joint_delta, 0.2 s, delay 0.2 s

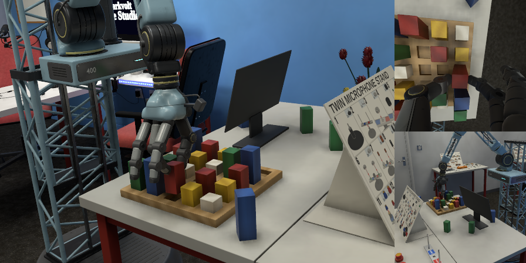R joints 8 40 -10 113 6 21 64, 667 -195 907, 10 -10 -99, 7 -99 11, 29, tips 0 -28 175, 30 96 176, 0 24 177, -30 96 176. Torso joints 569. Camera 1394 -863 1302, -66 68 -31, 73 67 -7

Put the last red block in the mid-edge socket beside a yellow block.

R502502501503501491499485t500522492i500500500m500466485r500500500
